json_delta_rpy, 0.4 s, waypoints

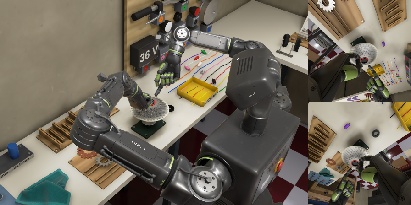R 491 -170 209, -12 97 -20, -11 -22 -97, 0, tips 33 78 95, 29 110 122, 5 41 64, -10 37 59, -22 37 54. L 482 -105 210, 7 -98 -20, 13 -19 97, 0, tips 32 -78 94, 29 -109 121, 5 -40 64, -10 -37 59, -22 -38 55. Base. Camera -211 768 1067, 47 -62 -63, -77 -64 5

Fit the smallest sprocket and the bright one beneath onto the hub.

{"right": {"position": {"x": -4.6, "y": 138.4, "z": 15.5}, "rotation": {"roll": 0.0, "pitch": 0.3, "yaw": -6.8}, "thumb": {"thumb_x": -0.2, "thumb_y": 0.1, "thumb_z": -0.4}, "index": {"index_x": -0.1, "index_y": -0.4, "index_z": 0.2}, "middle": {"middle_x": 0.0, "middle_y": -0.8, "middle_z": -0.1}, "ring": {"ring_x": -0.2, "ring_y": 0.2, "ring_z": 0.6}, "little": {"little_x": 0.2, "little_y": 0.0, "little_z": -0.1}}, "left": {"position": {"x": 1.5, "y": 132.6, "z": 15.3}, "rotation": {"roll": 0.4, "pitch": -0.3, "yaw": -6.6}, "thumb": {"thumb_x": -0.1, "thumb_y": 0.1, "thumb_z": 0.0}, "index": {"index_x": 0.1, "index_y": -0.2, "index_z": -0.1}, "middle": {"middle_x": 0.0, "middle_y": 0.1, "middle_z": 0.8}, "ring": {"ring_x": 0.1, "ring_y": -0.3, "ring_z": 0.4}, "little": {"little_x": 0.4, "little_y": 0.5, "little_z": 0.5}}}
